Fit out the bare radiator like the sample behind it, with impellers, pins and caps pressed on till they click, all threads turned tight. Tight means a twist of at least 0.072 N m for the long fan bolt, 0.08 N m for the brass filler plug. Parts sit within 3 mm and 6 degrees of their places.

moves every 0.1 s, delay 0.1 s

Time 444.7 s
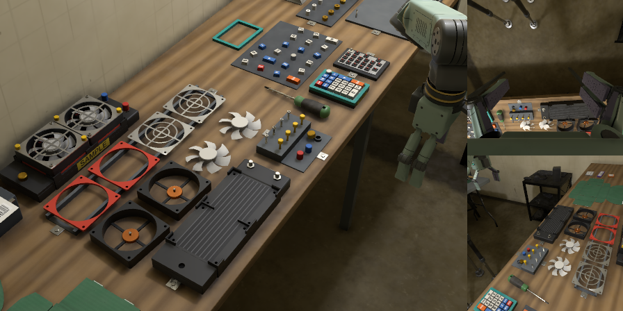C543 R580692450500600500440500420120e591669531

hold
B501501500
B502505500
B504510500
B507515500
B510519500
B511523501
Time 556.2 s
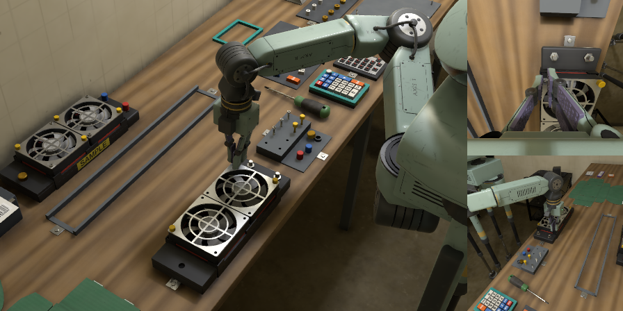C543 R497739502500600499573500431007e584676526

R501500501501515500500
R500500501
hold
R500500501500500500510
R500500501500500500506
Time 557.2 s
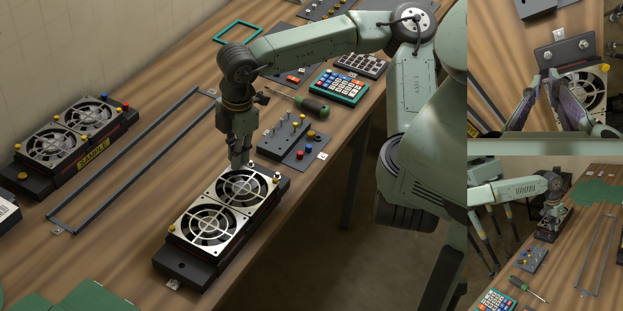C543 R497739502500600500573500431013e584676526

R497501502500440500500
R497500501500437500500
R497500500500438500500e491524508
R497500500501439500500
R497500498501439500500
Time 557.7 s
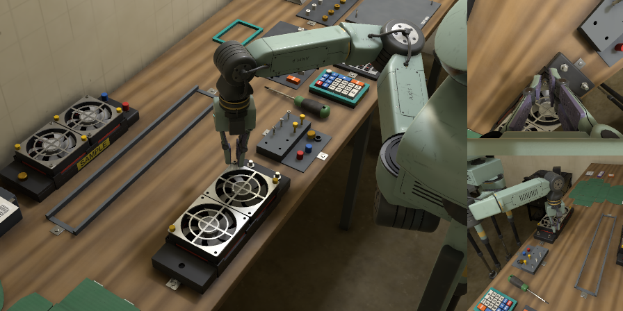C543 R496739502500600500597500523013e582686530

R497500497500438500500
R498500497500438500500e495505501
R498501498500439500500
R499500497501438500500e499495499
R500500497500438500500e499497499
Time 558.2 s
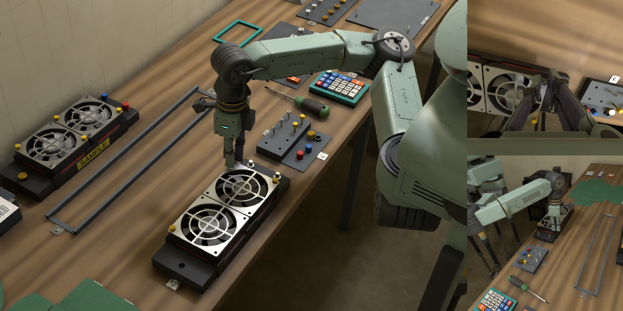C543 R495739501500600500511500599013e578692532

R501500497500438500500e501499500
R501500497500438500500e500500500
R502500497500438500500
R503500498500439500500e502498499
R503500498500439500500
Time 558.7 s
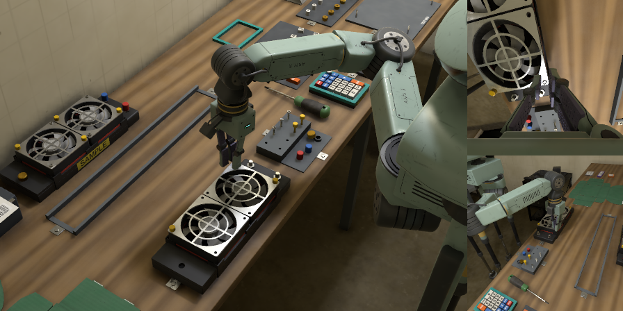C543 R495739499500600500415500552013e579692532

R503499499500440500500e503496499
R503500499500439500500e502501500
R503500501500438500500e504497499
R503501501500438500500e504501500
R502500502500443500486e503500500
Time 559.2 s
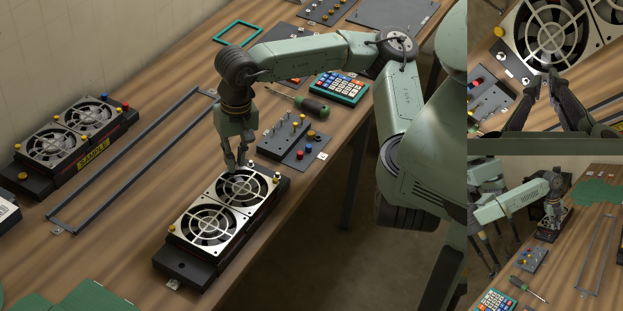C543 R497739499500600500415500447013e580692532

R502500501500463500500
R501500501e501497499
hold
hold
hold
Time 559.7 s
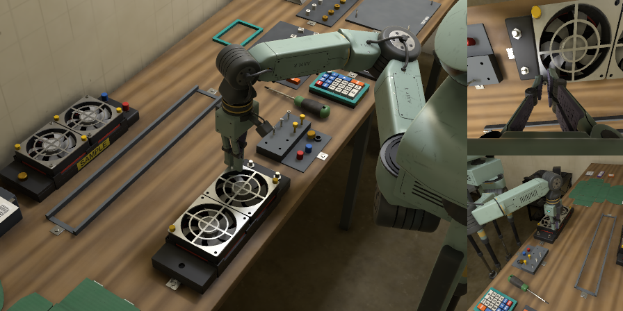C543 R498739500500600500437500423008e581691532

hold
hold
R500500500500504500500
R499500499500524500500
R498500499500547500500
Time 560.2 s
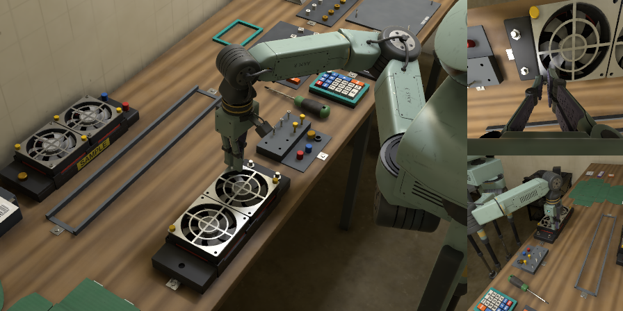C543 R497739499500600500426500432007e581690531

R497500499500559500500
R497500499500562500500
R496500500500561500500
R496500501500561500500e497491497
R496500502500562500500e498496499
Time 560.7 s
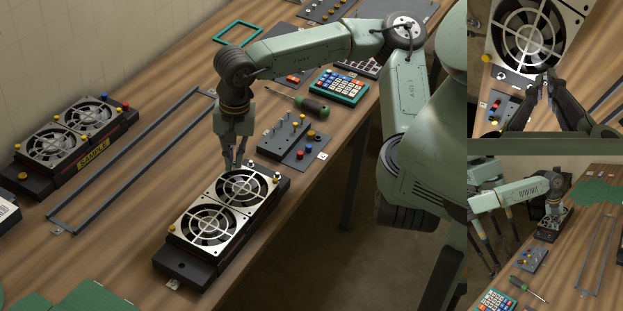C543 R496739499500600500406500534007e581680529

R497500502500562500500e497502501
R497500503500562500500e498498499
R498500503500561500500e499502501
R498500504500562500500e500498499
R499500504500561500500e500503501
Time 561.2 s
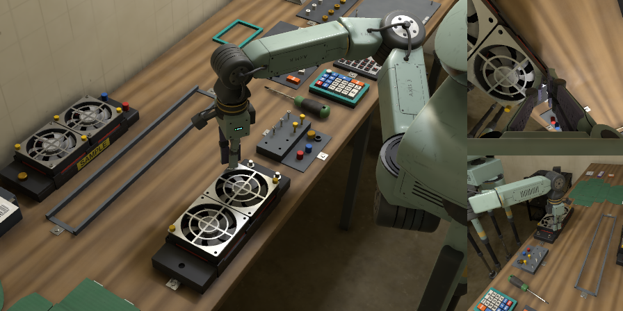C543 R495739500501600499490501600007e581680528

R500500504501561500500e502498499
R500500504501562500500e502501501
R501500503501561500500e502498499
R502500503501562500500e502501500
R502500503501562500500e503498499
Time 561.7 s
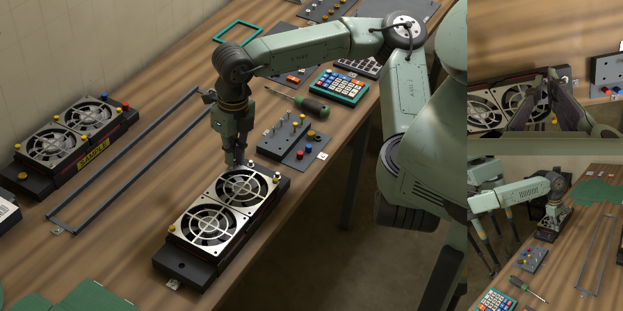C543 R496739502500600499585500553007e582680528

R503500502501562500500e503501500
R503500501501561500500e503497499
R503500501500561500500e502501500
R503500500500563500500
R502500499500557500500e503484493
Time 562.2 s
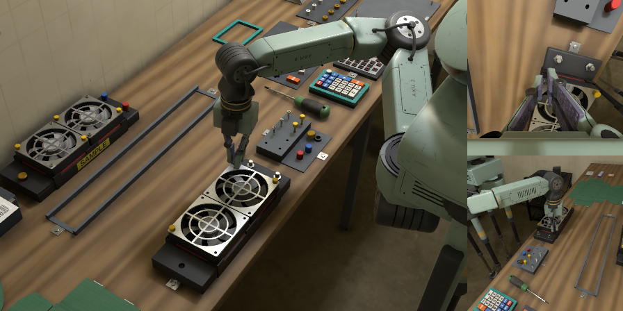C543 R497739502500600500584500446007e584679528

R501500500500536500500
R500500501500514500500
R500500501
hold
R500500501500500500510
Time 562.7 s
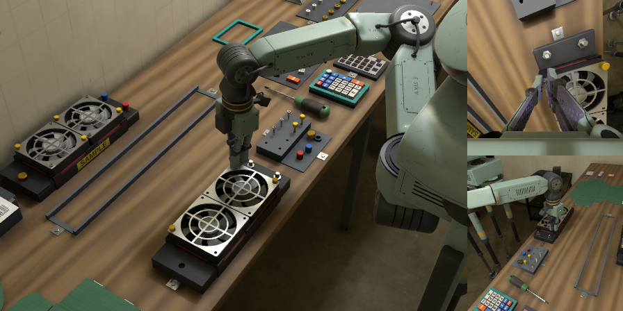C543 R498739501500600500563500422007e584676526

R500500501500500500506
hold
hold
R500500500500495500500
R499500501500475500500
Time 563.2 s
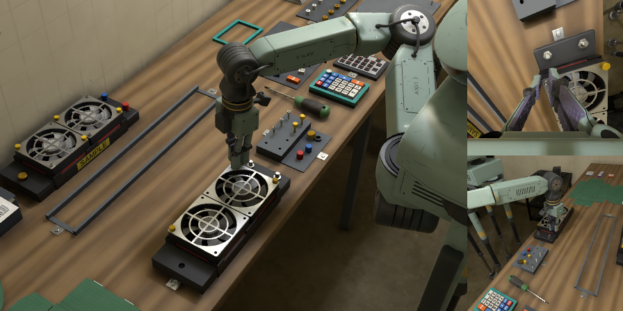C543 R498739502500600500565500424013e585676527

R498500501500453500500
R497500501500441500500e494526510
R496500501501439500500
R497500500501439500500
R497500500500438500500
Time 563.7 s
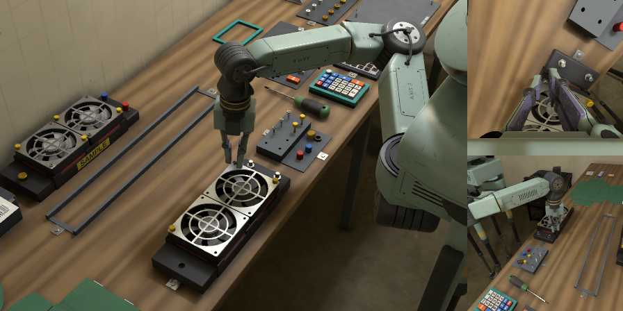C543 R496739502500600500599500512013e581687531

R497500499500439500500
R497501498500438500500e494507502
R498500497501438500500
R499500497501438500500e498499500
R499500497500438500500e498497499
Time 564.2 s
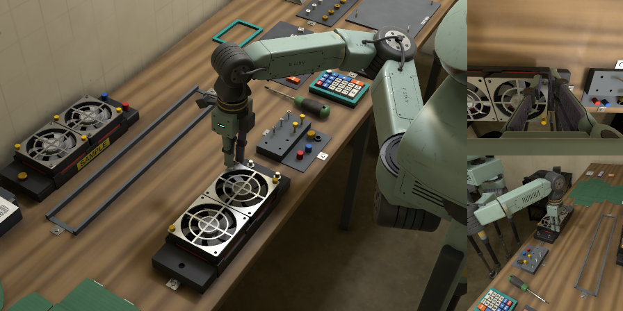C543 R495739501500600500533500594013e579692532

R500500497500438499500
R500500496500439500500e499499500
R501501497500439500500e500501500
R502500498500438500500e502496499
R502500498500438500500e501501500
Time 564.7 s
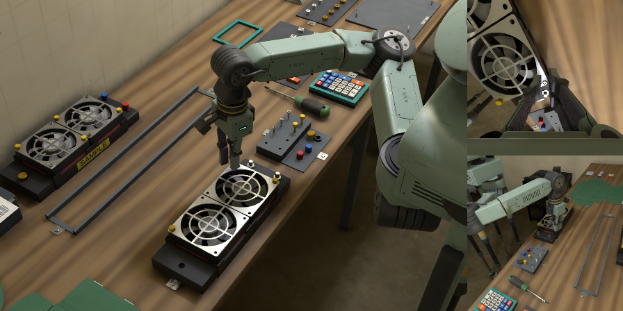C543 R495739500500600500430500571013e578692532

R503499499500438500500e503500500
R504500499500438500500e504501500
R503500499500439500500e502502500
R503500500500439500500e503498499
R503500501500437499500
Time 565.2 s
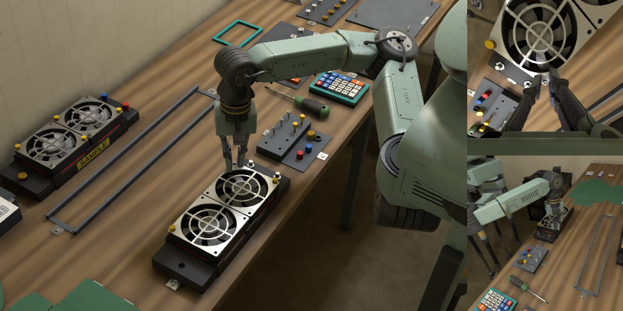C543 R497739499500600500406500467013e580692532

R503500502500443500487e504496499
R501501501500462500500e504491498
R501500501
R500500500500497500500
hold
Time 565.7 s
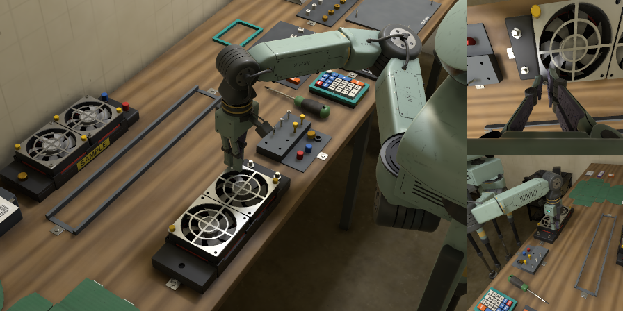C543 R497739500500600500437500422008e581690531

hold
hold
hold
R500500500500504500500
R499500499500525500500
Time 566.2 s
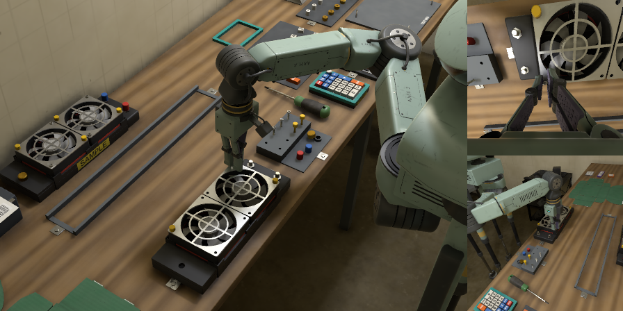C543 R497739500500600500436500423007e581690531

R498500498500548500500
R497500498500559500500
R497500499500560500500
R497500500500561500500e499486495
R497500500500561500500e498492497
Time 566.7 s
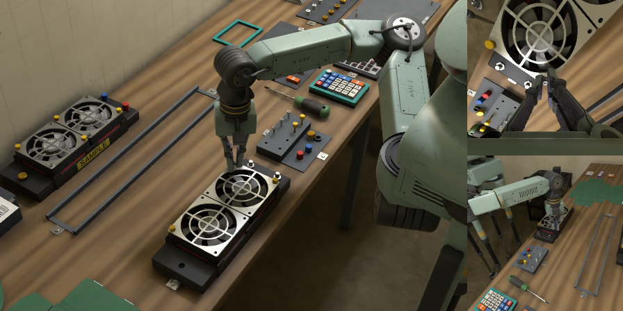C543 R496739499500600500401500513007e581681529

R496500501500561500500e497500500
R497500502500562500500e498499500
R497500502500562501500e499500500
R497500503500562501500e500497499
R498500503500562501500e500503501
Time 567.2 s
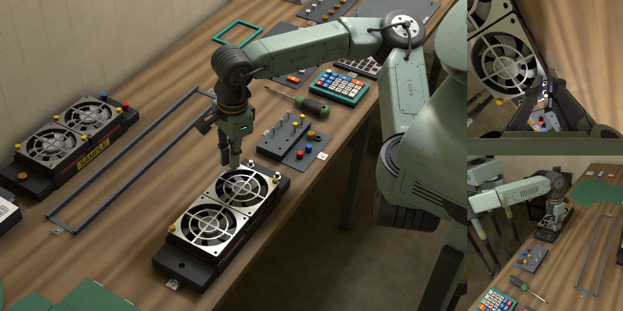C543 R495739500501600500467500594007e581680528

R498500504500563500500e501500500
R499500504500562500500e501503501
R500500504501562500500e502498499
R501500504501562501500e502502500
R501500503501563500500e504497499
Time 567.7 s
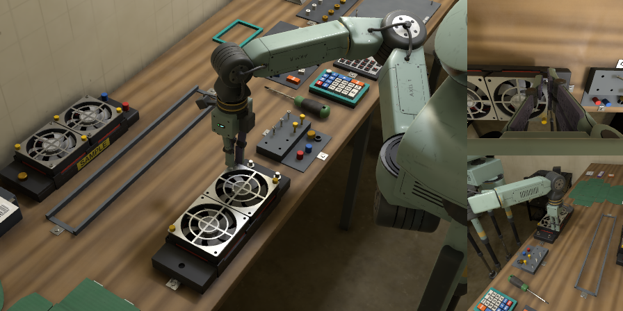C543 R495739502500600499572500570007e582680528

R502500503501561500500e503501500
R502500502501562500500e504500500
R503500502501562500500e503503501
R503500501501561500500e503497499
R503500500501561500500
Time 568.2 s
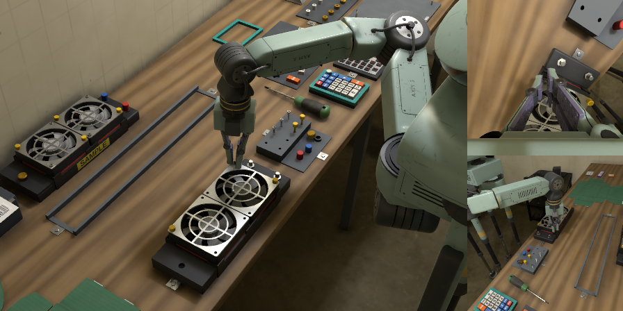C543 R497739502500600500594500467007e583680528

R502500500500557500500
R501500500500538500500
hold
hold
hold
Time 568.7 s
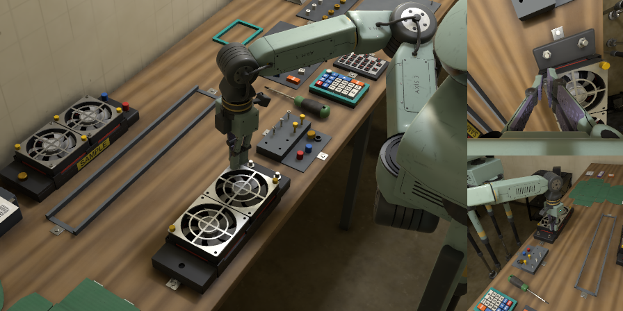C543 R497739501500600500563500422007e584674526

R500500501501500500510
R500500501501500500506
R500500501
hold
R500500501500486500500
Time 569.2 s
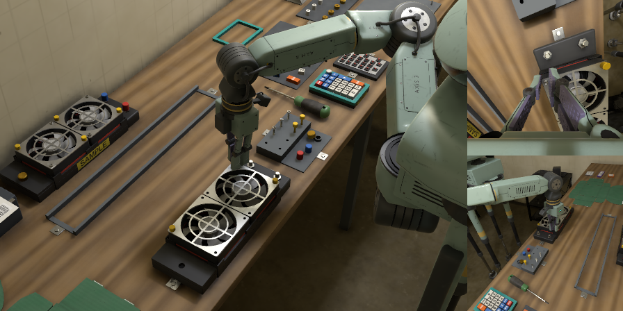C543 R497739502500600500563500422013e584673525

R499500502500463500500e497519508
R498500502500445500500
R497500501500439499500
R496500500500438499500
R496500499500438500500e491525508
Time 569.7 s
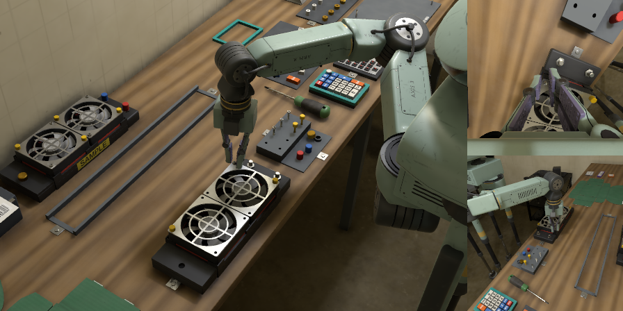C543 R496739502500600500600500501013e582684530

R497500499500438500500
R497500498500438500500
R498500498500439500500e496504501
R498500497500437500500
R499500497500438500500e496504501
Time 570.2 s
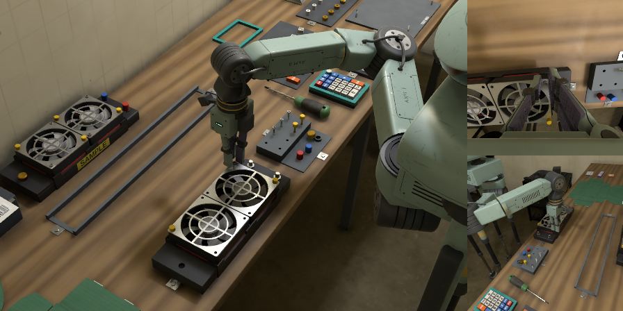C543 R495739501500600500543500590013e579691532

R499501497500438500500e499499500
R500500497500438500500
R501500497500439500500e501496499
R502500497500437500500
R503500498500438500500e502501500
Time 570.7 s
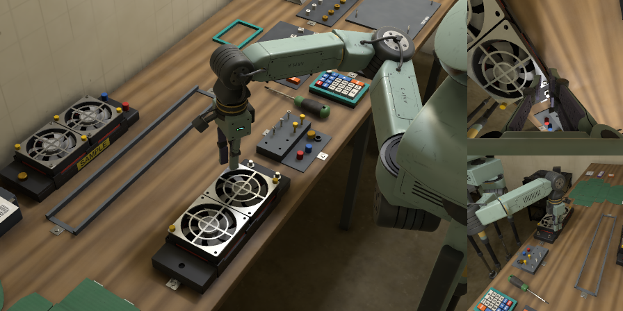C543 R495739500500600500446500584013e578692532

R502500498500439500500e503499500
R503500499500438500500
R503500499500437500500e503497499
R503500500500438500500e503498499
R503500501500439500500e504493498
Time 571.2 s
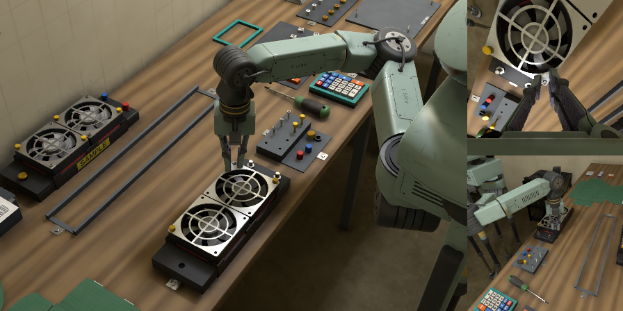C543 R497739499500600500402500478013e580692532

R503501501500438500500
R502500502500453500486
R501500501500475500500
hold
hold
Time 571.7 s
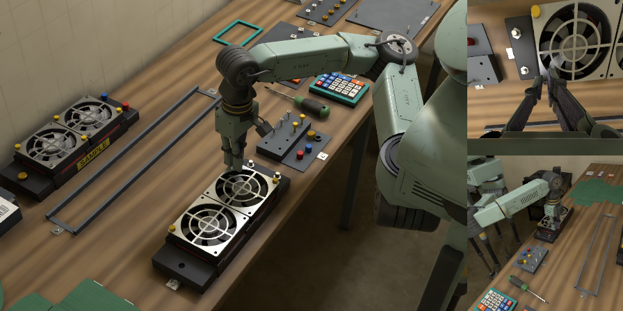C543 R497739500500600500437500422008e580694532

hold
hold
hold
hold
R500500500500514500500
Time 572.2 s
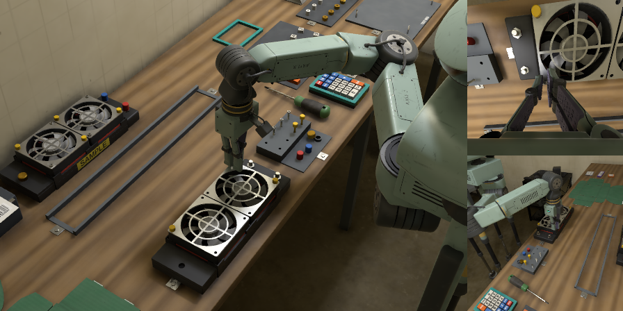C543 R497739500500600500437500422007e580694532

R499500499500537500500
R498500498500554500500e503478495
R497500499500560500500
R497500499500562500500
R497500500500561500500
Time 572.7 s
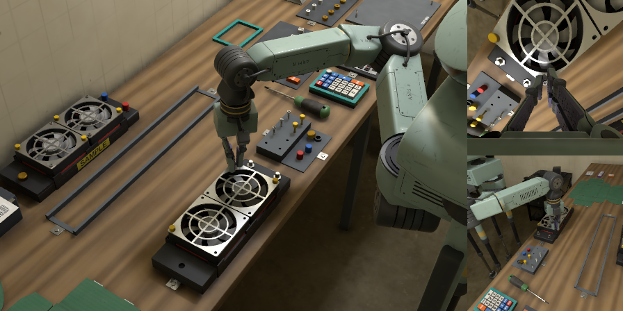C543 R496739499500600500400500501007e581684530

R496500501500562500500e499484495
R496500501500561500500e498493498
R497500502500562500500e498499500
R497500503500562500500e499500500
R498500503500561500500e499501500
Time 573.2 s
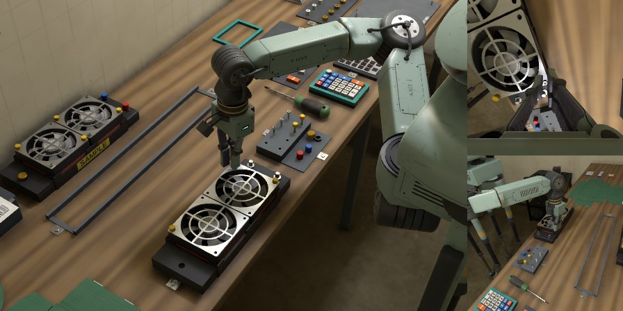C543 R495739500501600500458500591007e581680528

R498500503500561501500e500500500
R499500504500561501500e501501500
R499500504501562500500e502499500
R500500504501563500500e503502501
R501500504501562500500e502500500
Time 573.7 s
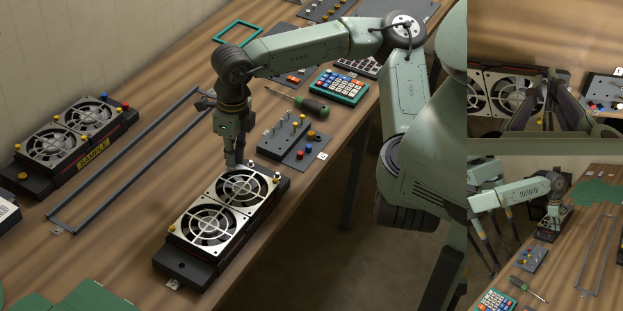C543 R495739501501600500563500578007e581680528

R501500503501561501500e503501500
R502500503501563501500e504499499
R502500502501562500500e503501500
R503500502500562500500e503499499
R503500501500562500500e505490496
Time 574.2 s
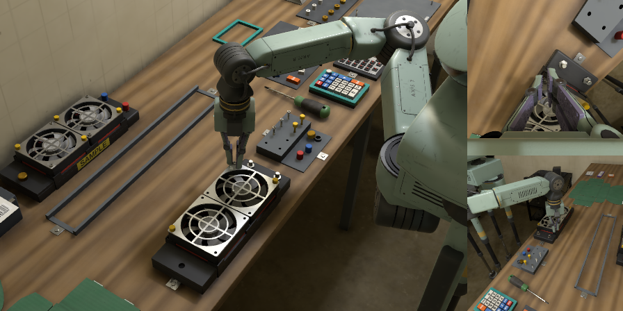C543 R497739502500600499597500477007e583680528

R503500500501561500500
R502500500501549500500
R501500501501525500500
R501500501500507500500
hold
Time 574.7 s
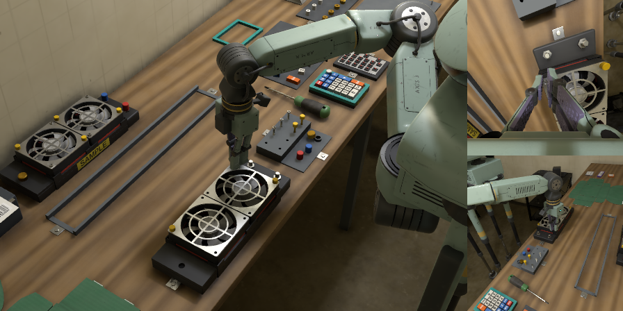C543 R497739501500600500563500422007e585673525

hold
R500500501501499500510
R500500501501499500506
hold
hold
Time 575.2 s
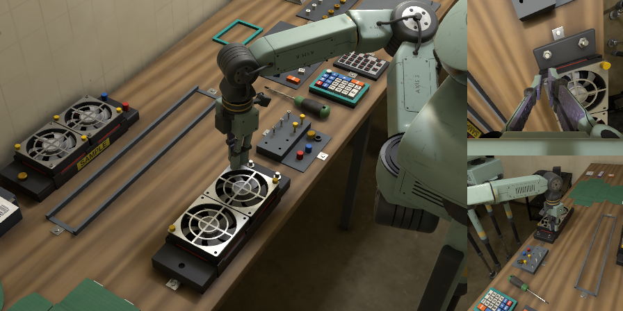C543 R497739502500600500562500422017e585673525

R500500501500486499500
R499500501500463499500e496519509
R497500502500445500500
R497500502500438500500
R497500501500438500500
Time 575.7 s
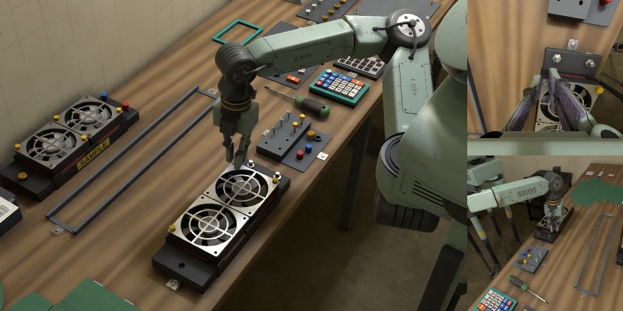C543 R497739502500600500598500479013e583681529

R497500499500439500500
R497500499500438500500e491524507
R497500498500438500500
R497501498500439500500e493512503
R498500497501439500500e496500500
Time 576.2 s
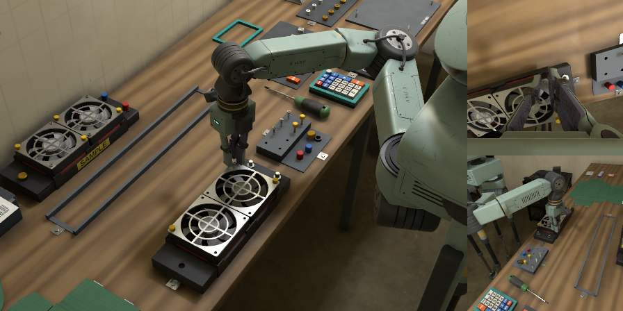C543 R495739502500600500561500579013e579692532

R499500497501439500500
R500500496500438500500e499499500
R500500497499438500500e499500500
R501499497500437500500e501496499
R501500497500439500500e501500500
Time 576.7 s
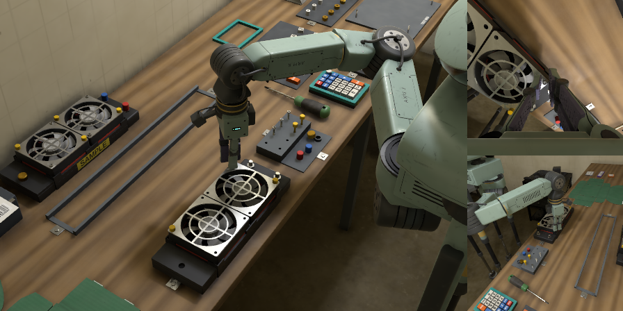C543 R495739500500600500456500590013e578692532

R502500498500439500500e501500500
R503500498500438500500e503500500
R503501499500438500500e501502500
R503500499500439500500e503497499
R503500500500438500500
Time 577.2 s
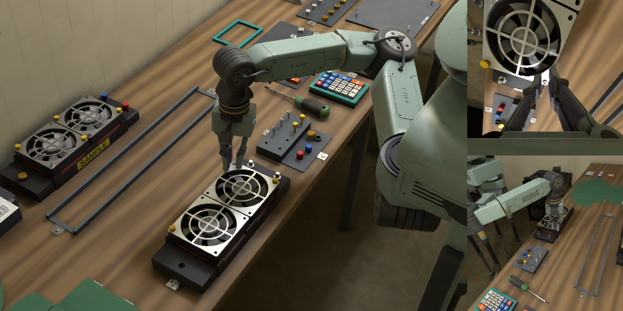C543 R496739499500600500400500500013e579691532

R504500501500439500500e504498499
R503501502500438500500e503499499
R502500502501452500487
R501501501500475500500
R500500500500493500500
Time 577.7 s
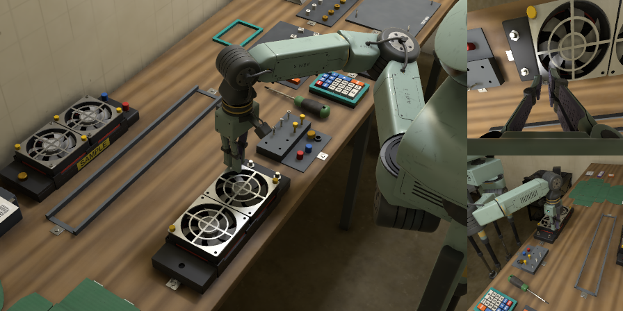C543 R497739500500600500436500423008e581693532

hold
hold
hold
hold
hold
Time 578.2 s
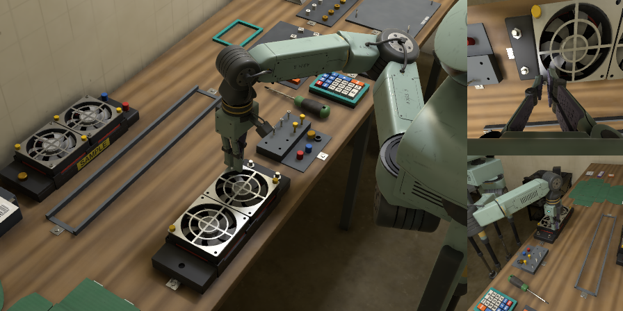C543 R497739500500600500437500422008e580693532

R500500500500514500500
R499500499500537500500
R498500499500555500500
R497500499500561500500
R497500500500561500500
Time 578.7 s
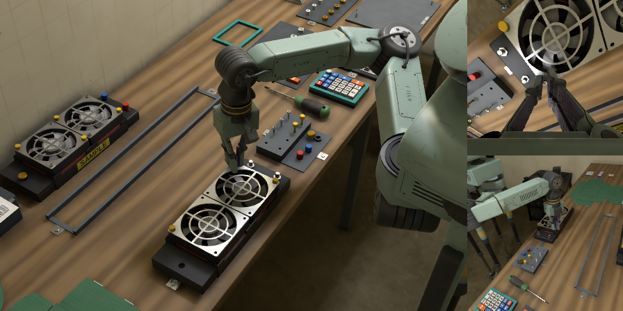C543 R497739499500600500402500480007e581686530

R496500500500561500500
R496500501500561500500e499487496
R497500502500561500500e499493498
R497500502500561500500e498501501
R497500503500562500500e499497499
